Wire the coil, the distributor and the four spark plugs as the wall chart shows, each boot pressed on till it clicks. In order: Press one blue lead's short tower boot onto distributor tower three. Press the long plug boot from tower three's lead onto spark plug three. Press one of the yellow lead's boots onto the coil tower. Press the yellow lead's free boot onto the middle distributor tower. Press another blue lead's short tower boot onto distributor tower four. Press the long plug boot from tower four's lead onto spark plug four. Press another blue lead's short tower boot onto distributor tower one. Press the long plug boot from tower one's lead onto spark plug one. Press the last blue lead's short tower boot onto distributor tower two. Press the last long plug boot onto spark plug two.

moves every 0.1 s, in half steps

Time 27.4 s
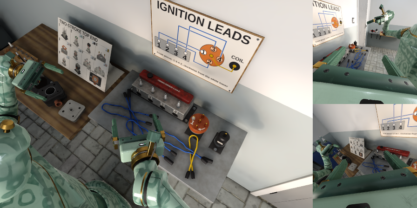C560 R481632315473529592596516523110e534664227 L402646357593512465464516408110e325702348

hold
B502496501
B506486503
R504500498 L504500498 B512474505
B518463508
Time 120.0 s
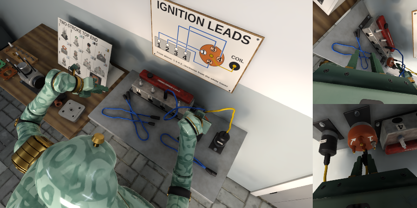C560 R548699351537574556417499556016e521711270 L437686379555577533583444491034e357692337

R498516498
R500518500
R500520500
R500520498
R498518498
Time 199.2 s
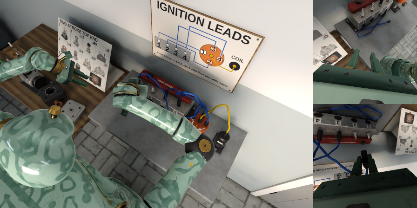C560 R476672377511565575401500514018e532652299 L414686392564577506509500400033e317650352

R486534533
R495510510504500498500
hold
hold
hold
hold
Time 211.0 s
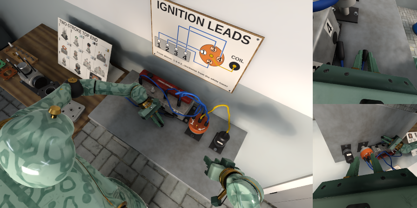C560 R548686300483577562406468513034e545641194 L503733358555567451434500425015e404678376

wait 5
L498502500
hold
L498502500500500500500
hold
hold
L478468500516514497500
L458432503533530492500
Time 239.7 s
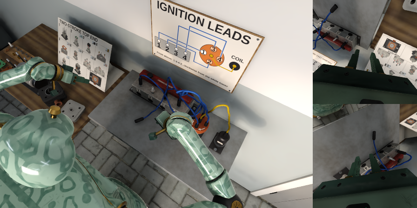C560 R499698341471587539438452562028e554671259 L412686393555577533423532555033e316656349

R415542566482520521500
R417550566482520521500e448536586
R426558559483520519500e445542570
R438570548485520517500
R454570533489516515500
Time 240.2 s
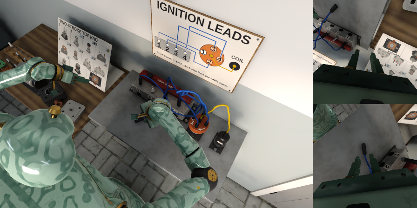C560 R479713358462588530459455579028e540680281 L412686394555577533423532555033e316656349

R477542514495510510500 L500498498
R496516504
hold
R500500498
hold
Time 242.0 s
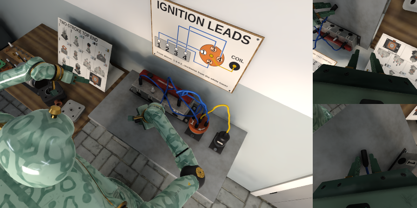C560 R473730362460587529462456581028e531690284 L412686393555577533423532555033e316656349

R496514502
R496506502
hold
hold
R500498500500500500472
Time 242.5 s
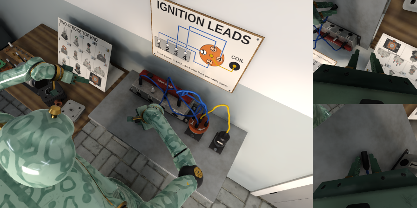C560 R472732363460587529462455581028e530691284 L412686393555577533423532555033e316656349

hold
hold
hold
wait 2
R504454498512496495500
R506406498525492488500
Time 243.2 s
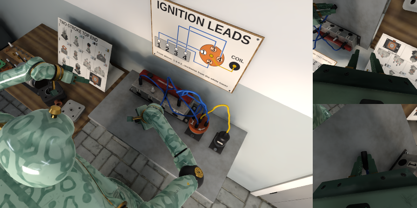C560 R472728363461586532460453579017e532690283 L412686394555577533423532555033e316656349

R500386498534488476500e524458504
R492384501541486467500e515456515
R495396516541486457500
R504414532538486449500
R522436558530488442500
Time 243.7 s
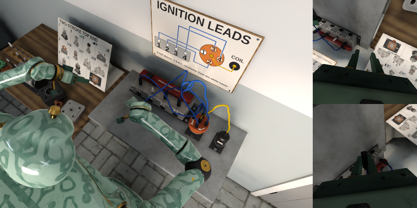C560 R472700366484580558434448554017e535677289 L412686393555577533423532555033e316656349

R542452581523490437500
R557470598513494437500
R564486607507496436500
R559506597500498444500
R549520578495498454500
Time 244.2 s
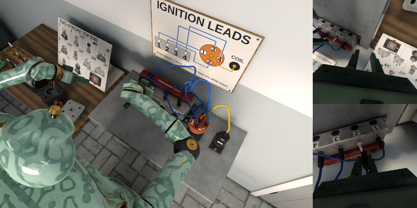C560 R486694392525571566411489545017e523665303 L412686393555577533423532555033e316656349

R529516542498500474500
R509506511501500492500
hold
hold
hold
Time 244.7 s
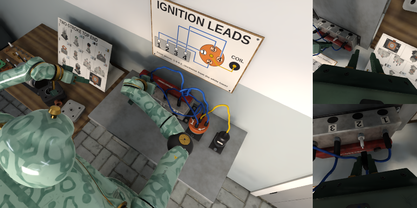C560 R490696397533568566411500545017e519665306 L413686393555577533423532555033e316656349

hold
hold
hold
hold
R502506500502500498500
R504514500506500498500
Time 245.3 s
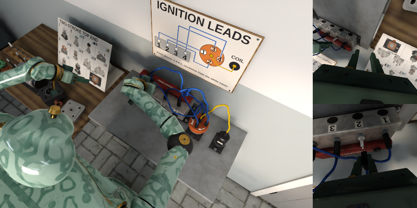C560 R490696397533568566411500545017e519665306 L412686393555577533423532555033e316656349

R502516500
R502518500
R500520500
R500520498
R500520498
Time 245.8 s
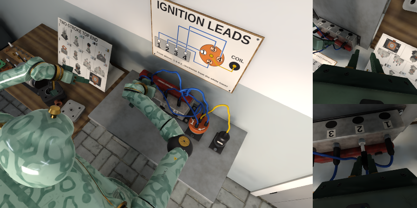C560 R491702398533566567411500545017e519668305 L412686393555577533423532555033e316656349

R500520498
R500520500
R500524498e498504500
R500526498
R500528498
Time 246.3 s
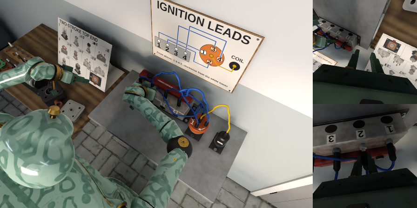C560 R491705398534565568411500545017e519670304 L412686393555576533423532555033e316656349

R500534498
R500536498
R500526498
R500520498
R500512498
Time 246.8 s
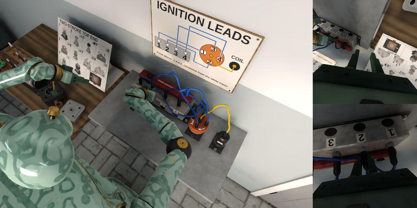C560 R491708398534564569411499545017e519671304 L412686393555576533423532555033e316656349

R500502498
R500500498
hold
hold
hold
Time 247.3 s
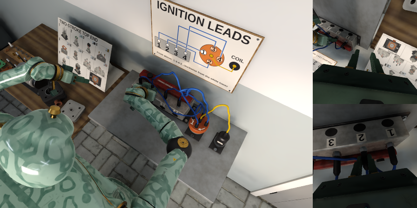C560 R491708398533566568410499545017e519671304 L412686393555577533423532555033e316656349

R500500498498500500510
hold
hold
hold
R500496496
R486472475
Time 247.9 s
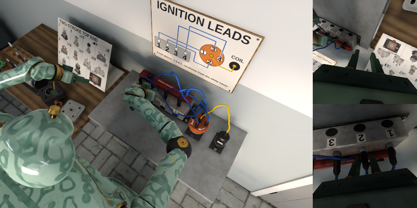C560 R490708397533566567410500544027e519671304 L412686393555577533423532555033e316656349

R469448452500502500507e514484497
R442442438e502482504
R420454436500500500500e481490513
R404470441e460500521
R404486447e448506526
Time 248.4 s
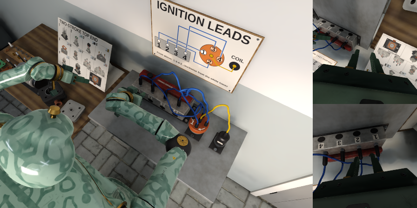C560 R473696382533566568410499545034e517669306 L412686393555577533423532555033e316656349

R436494465
hold
R496500498
hold
R506500498502502498495
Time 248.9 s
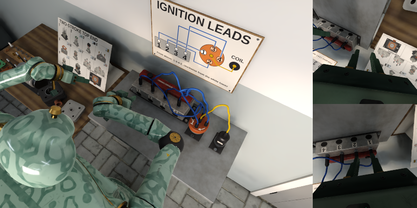C560 R465696377533566567411500545034e512669308 L413686393555577533423532555033e316656349

R542502495519514485500
R583510492534530472497
R597524491541536467500
R599534491543536465500
R594538499541532467500e502566468
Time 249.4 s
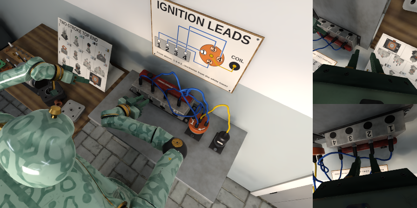C560 R485701376562535570425502566027e516677304 L412686393555577533423532555033e316656349

R588536508534528470500e494564470
R552522506521516481500e493538481
R516506501e496514494
hold
hold
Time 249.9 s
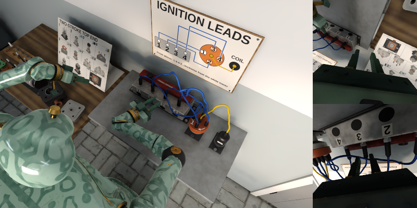C560 R497705377575514565434500575027e515686300 L412686393555577533423532555033e316656349

hold
R519504517e504496500
R538508535e508486505
R543508537e507478509
R538506531e507476509
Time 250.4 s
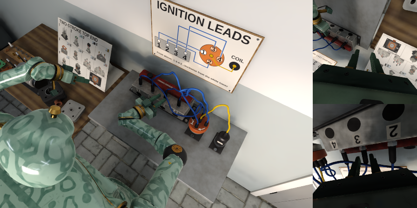C560 R505707384575514565435500576027e516684300 L413686393555577533423532555033e316656349

R530502524e505480508
R521504518e504488506
Re502494504
R502500500
R500498498
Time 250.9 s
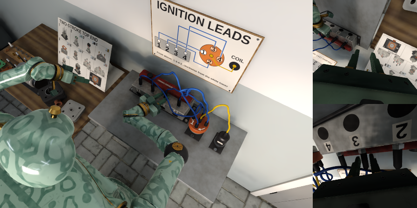C560 R508708387575514565434500575027e517681302 L412686393555577533423532555033e316656349

hold
R500500500500502500473
hold
hold
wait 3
R498502500
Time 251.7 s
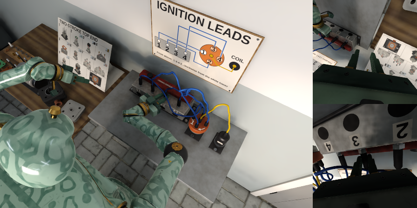C560 R508708387575514564435500576017e516681302 L413686393555577533423532555033e316656349

R498506498
R498510498
R498512500
hold
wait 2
R498516498
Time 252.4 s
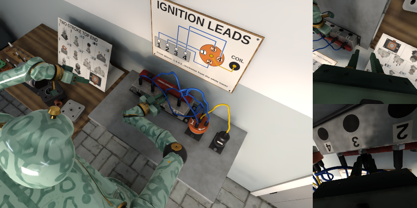C560 R508708387575512564435500576017e516681302 L412686393555577533423532555033e316656349

R498518498
R498520500
hold
hold
R498514500
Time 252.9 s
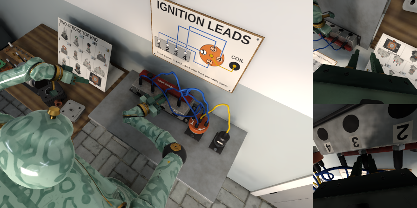C560 R508708387576511564435500576017e515682302 L412686393555576533423532555033e316656349

R498508500494498504510
hold
R500498500
R500496498500500502500
R498496496
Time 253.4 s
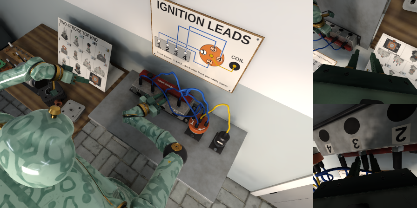C560 R508709387575514565435500576027e516682302 L412686393555576533423532555033e316656349

R479494480498498502500
R459488463494498506500e503514490
R439480449487496513500e501520488
R426476441478492520504e497530484
R422470438472488528500e487540481
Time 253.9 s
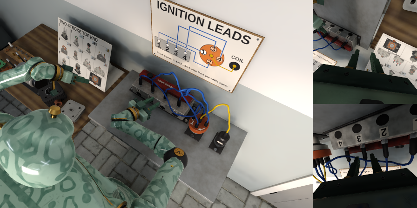C560 R493704375568532566430501572031e517687298 L412686393555577533423532555033e316656349

R422466438466486532503e467550482
R426466441463486533500e437566483
R432466447465486534500e386590474
R460480467476492520500e397570477
R489494487489498507500e451528488
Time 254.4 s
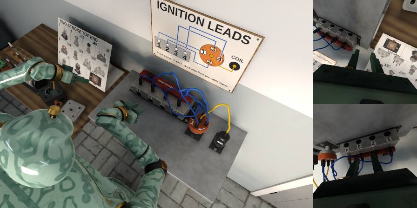C560 R478696362548565559422500563034e498704293 L412686393555576533423532555033e316656349

R500500498
hold
hold
hold
hold
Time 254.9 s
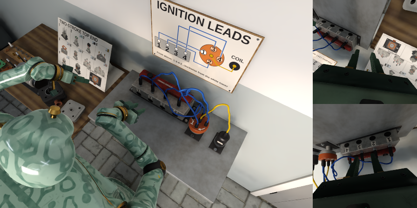C560 R478697363548565559422500563034e496705292 L412686393555577533423532555033e316656349

hold
hold
hold
hold
hold
